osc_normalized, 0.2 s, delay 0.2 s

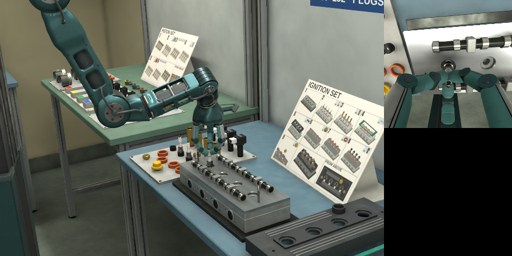R 480 103 117, -1 -1 -100, -30 -95 1, 5, tips 0 -9 150, 9 5 150, -11 7 151. Base. Camera 180 -1392 715, 16 93 -33, 98 -18 -6

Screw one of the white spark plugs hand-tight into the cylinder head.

[0.005, 0.004, 0.000, 0.004, -0.020, -0.333, 1.00, 0.000, -0.028, 0.019, 0.050, 0.024, 0.030, -0.065, 0.038, 0.043, 0.000, 0.000, 0.000]
